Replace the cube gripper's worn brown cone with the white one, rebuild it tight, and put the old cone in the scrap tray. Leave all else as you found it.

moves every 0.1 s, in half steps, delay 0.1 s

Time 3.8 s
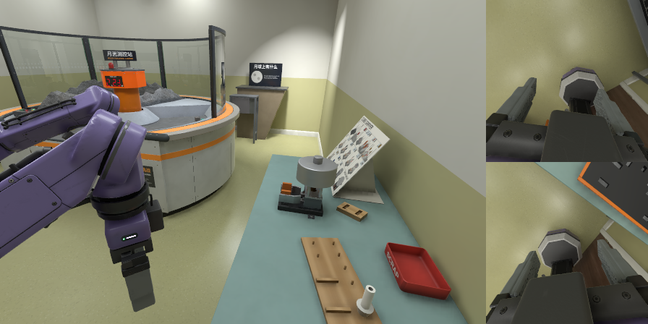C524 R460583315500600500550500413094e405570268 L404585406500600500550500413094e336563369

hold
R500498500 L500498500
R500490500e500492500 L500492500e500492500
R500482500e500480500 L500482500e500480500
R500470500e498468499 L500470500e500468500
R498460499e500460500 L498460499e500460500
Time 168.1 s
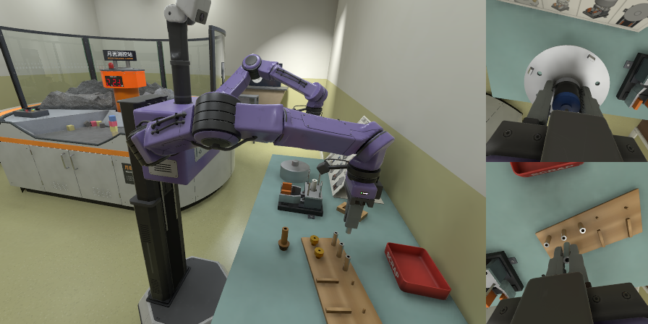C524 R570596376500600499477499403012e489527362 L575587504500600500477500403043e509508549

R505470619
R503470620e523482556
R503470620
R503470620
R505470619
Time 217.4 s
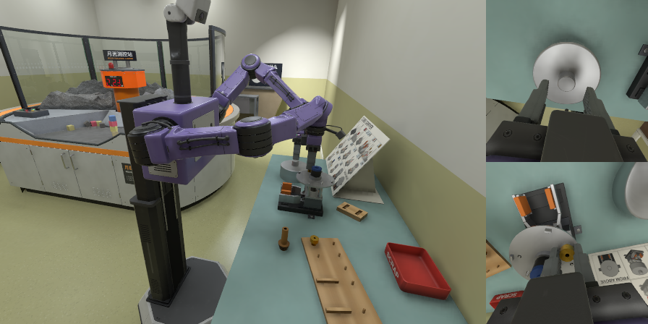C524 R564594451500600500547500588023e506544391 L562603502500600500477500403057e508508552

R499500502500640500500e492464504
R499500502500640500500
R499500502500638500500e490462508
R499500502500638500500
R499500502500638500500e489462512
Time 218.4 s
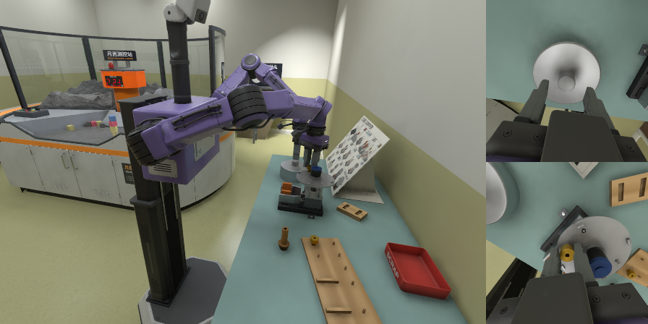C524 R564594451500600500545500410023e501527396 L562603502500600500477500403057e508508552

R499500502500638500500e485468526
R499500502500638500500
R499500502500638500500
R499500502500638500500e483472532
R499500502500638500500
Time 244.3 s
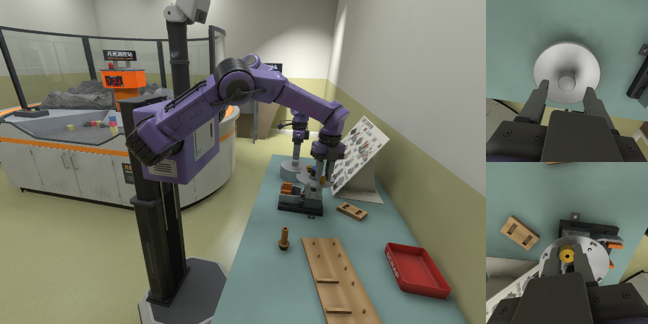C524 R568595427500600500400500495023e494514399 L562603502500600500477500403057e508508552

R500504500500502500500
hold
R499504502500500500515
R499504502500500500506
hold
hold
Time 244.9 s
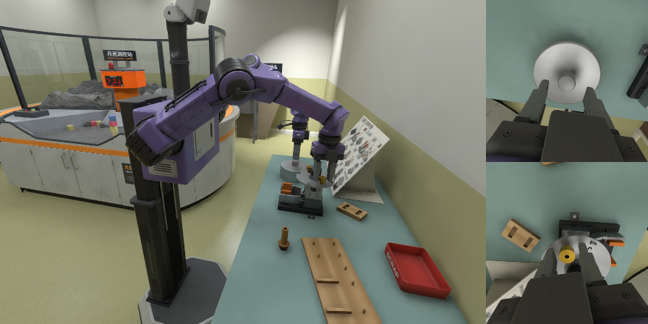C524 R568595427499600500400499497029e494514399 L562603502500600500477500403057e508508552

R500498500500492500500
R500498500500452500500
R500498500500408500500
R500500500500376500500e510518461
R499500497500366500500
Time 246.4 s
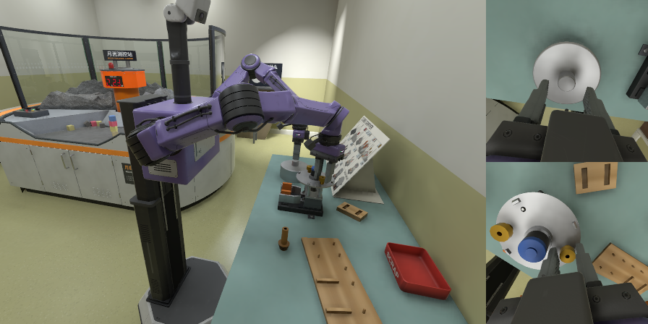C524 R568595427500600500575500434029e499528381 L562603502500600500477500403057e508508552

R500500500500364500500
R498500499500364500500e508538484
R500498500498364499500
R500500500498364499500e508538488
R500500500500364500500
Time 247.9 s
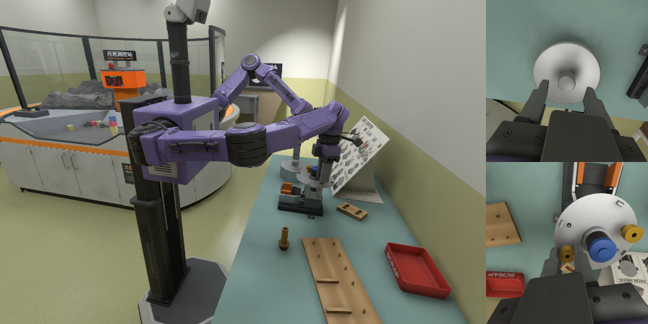C524 R568594427500600500497500600024e502546376 L562603502500600500477500403057e508508552

R500500500500594500500e496476502
R500500500500626500500
R500500500500636500500e494466506
R500500500500638500500
R500500500500638500500e493464510
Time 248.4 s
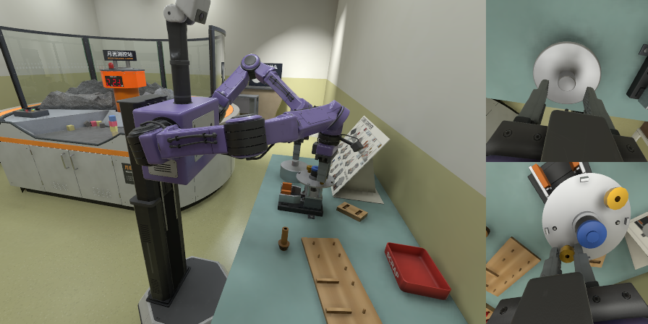C524 R568595427500600500570500571024e501539377 L562603502500600500477500403057e508508552

R500500500498638499500
R500500500498638499500e493464514
R500500500500638500500
R498500499500638500500
R498500499500638500500e492464519
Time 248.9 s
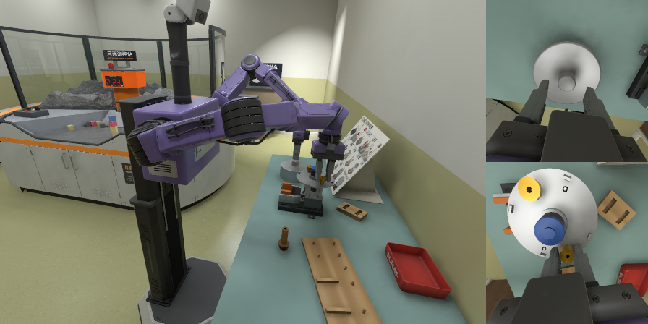C524 R568595427500600500598500482024e500532379 L562603502500600500477500403057e508508552

R498500499500638500500
R498500499500638500500
R498500499500638500500e491466528
R498500499500638500500
R497500501500638500500
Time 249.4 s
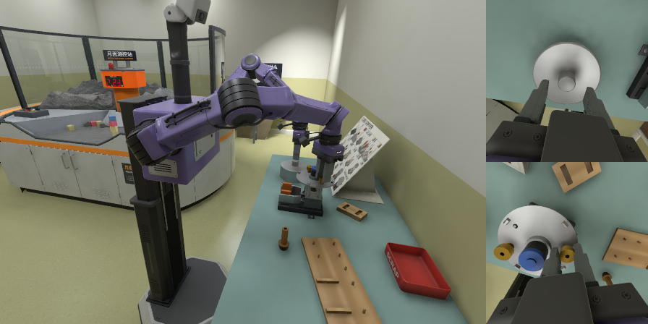C524 R569595427500600500529500404024e498523385 L562603502500600500477500403057e508508552

R497500501500638500500e489470534
R497500501500638500500
R497500501500638500500
R497500501500638500500e489476541
R499500502500638500500
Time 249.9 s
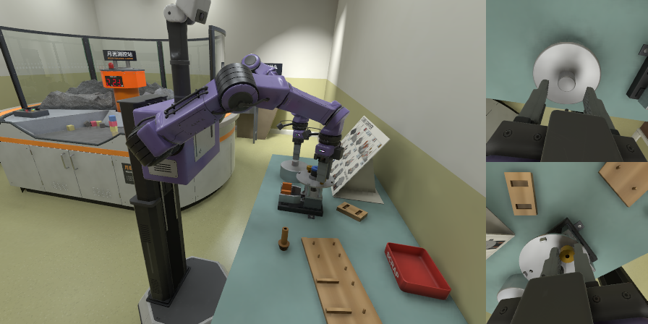C524 R569595427500600500421500438024e495516395 L562603502500600500477500403057e508508552

R499500502500638500500
R499500502500638500500e490484544
R499500502500630500500
R499500502500590500500
R499500502500544500500
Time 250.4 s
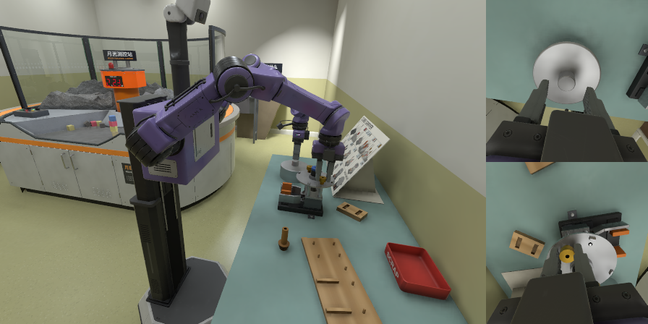C524 R568595427500600500405500530024e493512402 L562603502500600500477500403057e508508552

hold
hold
hold
R499500502500500500514
R499500502500500500505
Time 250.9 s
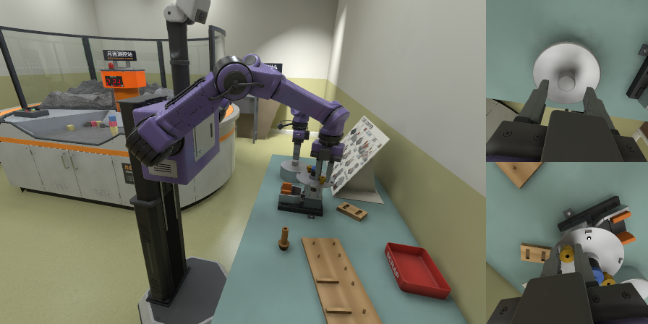C524 R568595427500600500412500548024e492512404 L562603501500600500477500403057e508508552

hold
hold
R501498498500474500500
R501500498500428500500
R500500500500388500500e510512461
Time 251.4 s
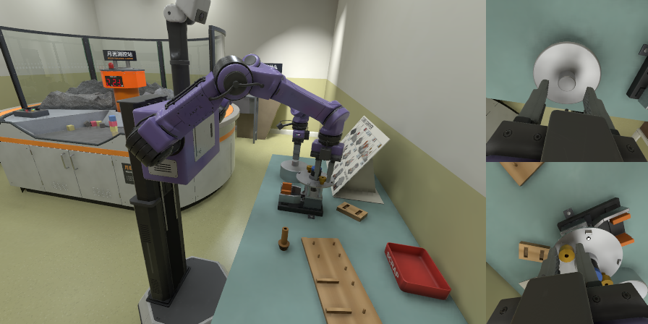C524 R568595427500600500408500540029e492512404 L562603502500600500477500403057e508508552

R500500500500368500500
R498500499500362500500
R501500498500362500500e512522457
R500500500500362500500
R500500500500362500500e512528457
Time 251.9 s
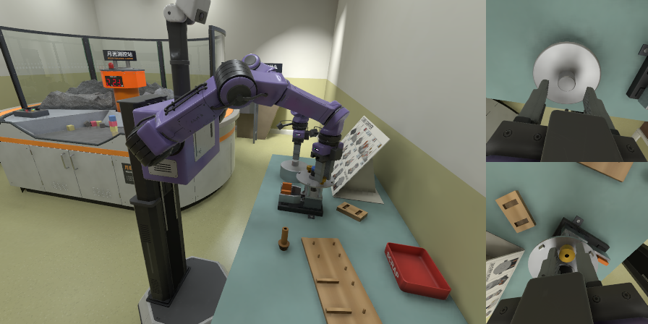C524 R568595427500600500419500442029e495515395 L562603502500600500477500403057e508508552

R500498500500362500500
R498500499500362500500e511532462
R500500500500362500500
R500500500500362500500e512536467
R500500500500362500500
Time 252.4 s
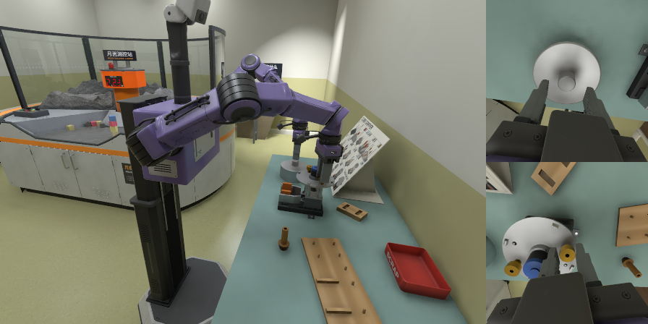C524 R568595427500600500525500403029e498523385 L562603502500600500477500403057e508508552

R500500500500362500500
R500500500500362500500e510538475
R500500500500362500500
R500500500500362500500
R500500500500362500500e508538481
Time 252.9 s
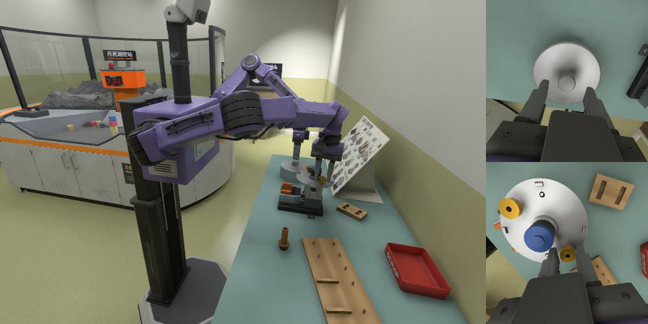C524 R568595427500600500595500467029e499530380 L562603502500600500477500403057e508508552

R500500500500362500500
R498500499500362500500e508542484
R501500498500362500500
R500500500500362500500
R500500500500362500500e504542491
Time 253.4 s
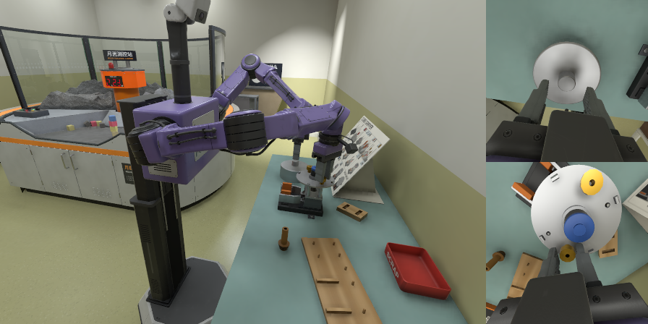C524 R568594427499600500573501569029e501539377 L562603502500600500477500403057e508508552

R499500502500362500500
R500502500501388498500
R501500498501436498500
R498500499500476500471
hold
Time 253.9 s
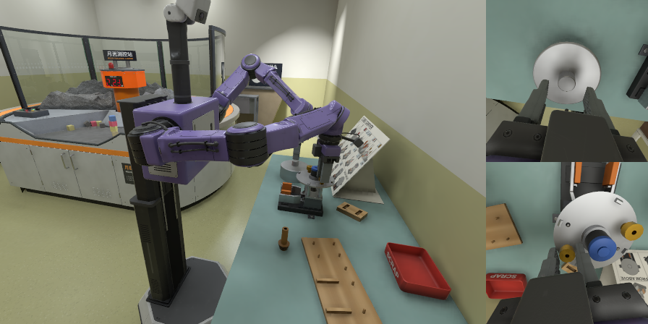C524 R568594427500600500498500600024e502546375 L562603502500600500477500403057e508508552

hold
hold
R500500500500526500500
R500500500500572500500e499484504
R500500500500612500500
R500500500500634500500e493468503
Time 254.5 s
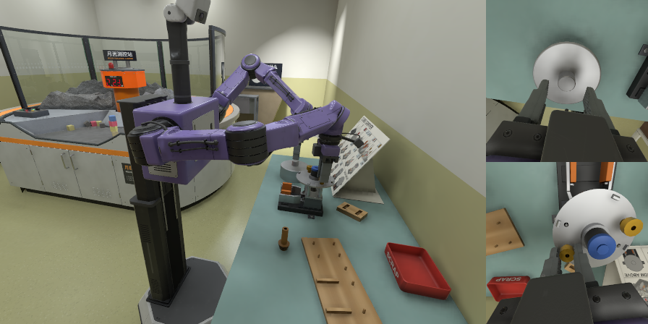C524 R568594427500600500515500599023e502545376 L562603502500600500477500403057e508508552

R500500500500638500500
R500500500500638500500
R500500500500638500500e494460513
R500500500500638500500
R500500500500638500500e493466514
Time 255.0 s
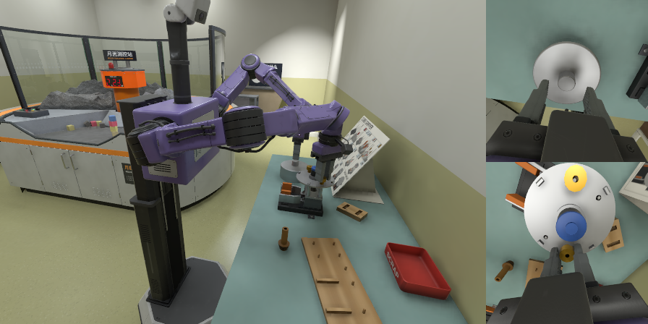C524 R568595427500600500594500535023e501536377 L562603502500600500477500403057e508508552

R500500500499638502500
R500500500499638502500e492468519
R500500500499638502500
R500500500500638500500
R500500500500638500500e489464527
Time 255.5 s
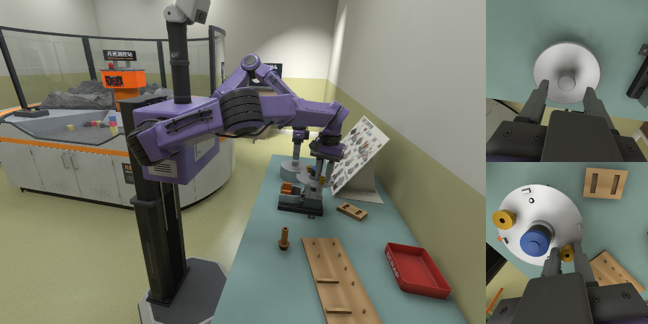C524 R568595427500600500574500433023e499528381 L562603502500600500477500403057e508508552

R500500500500638500500
R500500500500638500500e490468529
R500500500500638500500
R500500500500638500500e489472534
R500500500500638500500
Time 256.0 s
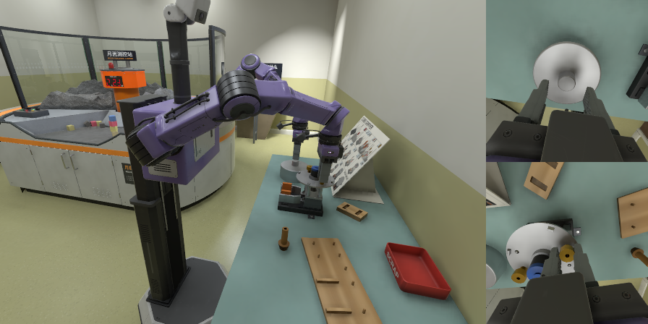C524 R568595427500600500475500403023e497520388 L562603502500600500477500403057e508508552

R500500500500638500500
R500500500497638501500e489478541
R500500500497638501500
R500500500499638502500
R500500500500638500500
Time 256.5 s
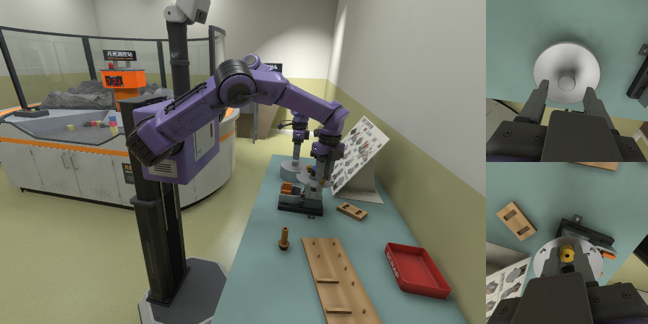C524 R568595427500600500403500478023e494514397 L562603502500600500477500403057e508508552

R500500500500612500500
R500500500498566499500
R500500500498526499500
hold
hold
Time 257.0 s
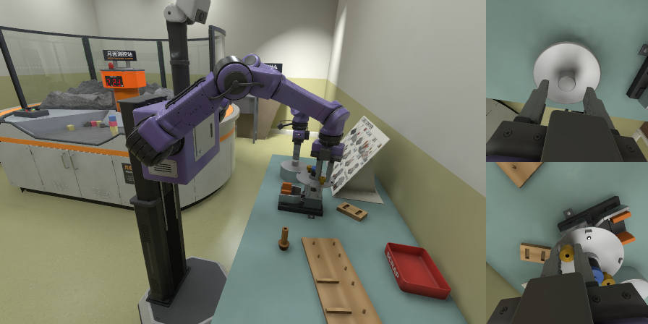C524 R568595427500600500412500548023e492512405 L562603502500600500477500403057e508508552

hold
R500500500500500500515 L502516501
R500500500500500500505 L502536501
L502552501499502502500
L500556500
L500540500
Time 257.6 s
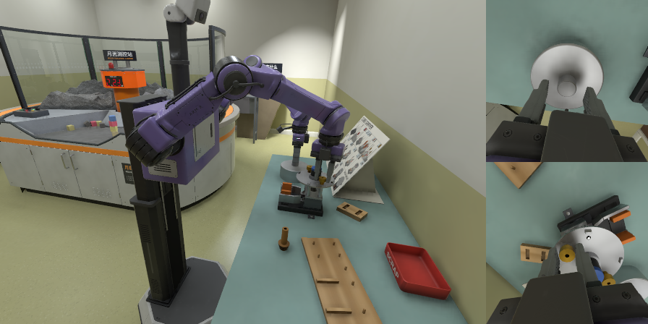C524 R568595427500600500413500549028e492512405 L562610502499600500476500403057e511510550

R498498499500492500500e501502491
R497498501500452500500e506504477
R497498501500406500500
R500500500500374500500
R501502498500364500500e511518455
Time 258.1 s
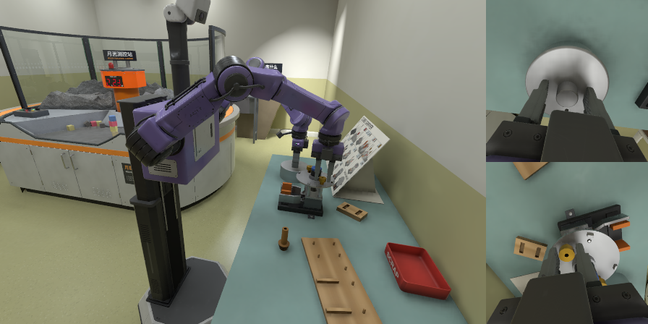C524 R568594427500600500403500524028e493513402 L562613502499600500476499403057e512511550

R501500498500362500500
R500500500500362500500
R500500500500362500500e511526459
R500500500500362500500
R500500500500362500500
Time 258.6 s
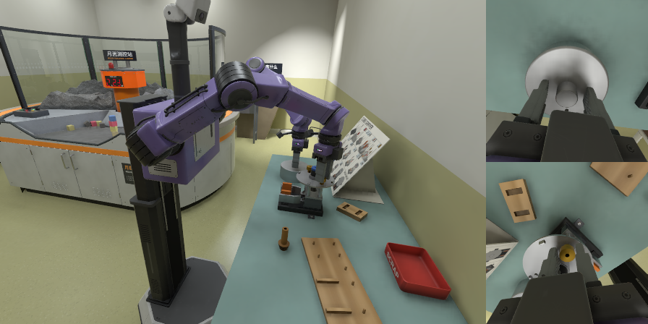C524 R568595427500600500433500425028e495517392 L562613502499600500476499403057e512511550

R500500500500362500500e512532465
R498500499500362500500
R498500499500362500500e512536467
R500500500500362500500
R500500500500364500500e512540475
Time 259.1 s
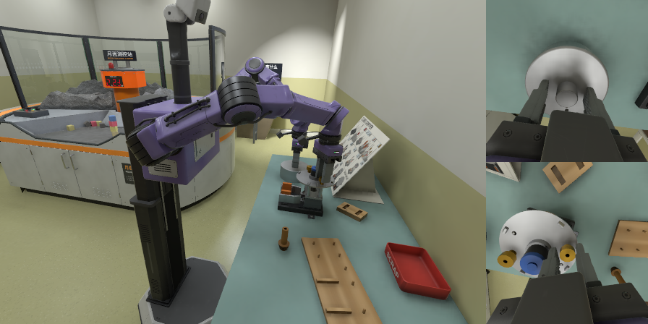C524 R568595427500600500535500406028e498524384 L562613502499600499476499403057e512511550

R500500500500364500500
R500500500500362500500
R500500500500362500500e510538482
R500500500500362500500
R500500500500362500500e508542484
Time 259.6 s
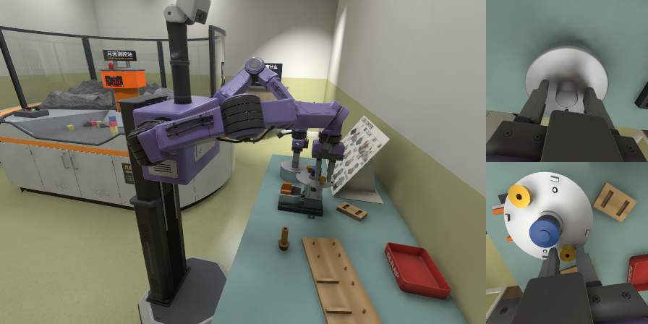C524 R568594427500600500599500488028e500532379 L562613502499600499476499403057e512511550

R500500500498362499500
R500500500500362500500e507540490
R500500500500362500500
R500500500500362500500e504544491
R500500500500370500500
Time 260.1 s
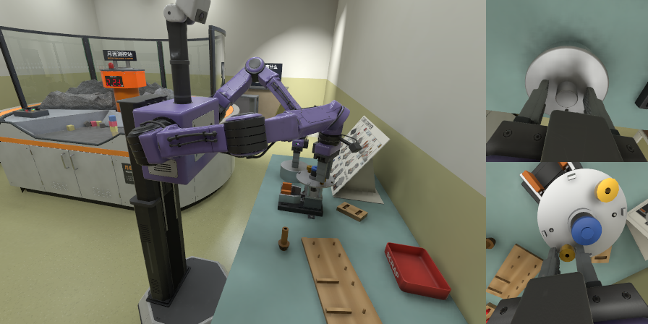C524 R568595427499600500557500582028e502541376 L562613502499600500476499403057e512511550

R498500499500410500500
R500500500500456500472
hold
R500500500
hold
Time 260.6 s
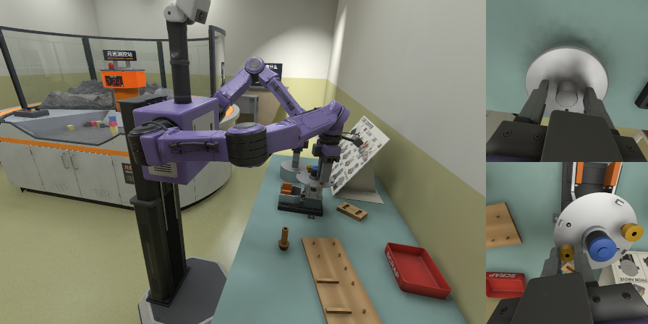C524 R568594427500600500498500600023e502546376 L562613502499600500476499403057e512511550

R500500500500510500500
R500500500500550500500
R500500500500594500500e496476502
R500500500500626500500
R500500500500636500500e494464506
